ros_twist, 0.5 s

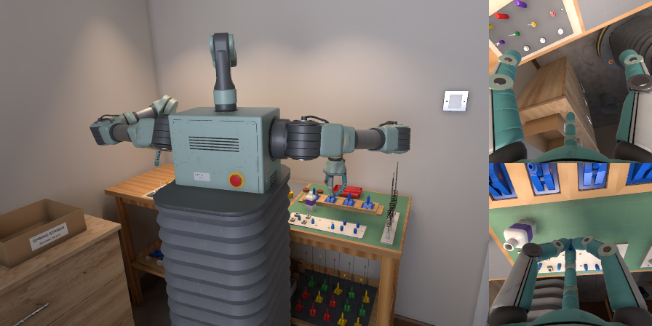R 504 -249 896, -1 0 -100, -68 -73 0, 5, tips 0 -10 146, 10 6 146, -9 5 146. L 374 439 1038, 0 0 -100, 0 -100 0, 142, tips 0 82 147, 71 -41 147, -71 -41 147. Base. Camera -825 -401 1446, 88 37 -30, 37 -93 -5

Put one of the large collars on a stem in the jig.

right_twist: {linear: {x: 0.160, y: 0.138, z: 0.047}, angular: {x: 0.01, y: 0.00, z: 0.05}}
right_gripper: {position: 0.000}
right_thumb: {thumb_x: 0.000, thumb_y: 0.000, thumb_z: 0.000}
right_index: {index_x: 0.000, index_y: 0.000, index_z: 0.000}
right_middle: {middle_x: 0.000, middle_y: 0.000, middle_z: 0.000}
left_twist: {linear: {x: 0.000, y: 0.001, z: 0.000}, angular: {x: 0.00, y: 0.00, z: 0.00}}
left_gripper: {position: 0.142}
left_thumb: {thumb_x: 0.000, thumb_y: 0.000, thumb_z: 0.000}
left_index: {index_x: 0.000, index_y: 0.000, index_z: 0.000}
left_middle: {middle_x: 0.000, middle_y: 0.000, middle_z: 0.000}
cmd_vel: {linear: {x: 0.000, y: 0.000}, angular: {z: 0.000}}
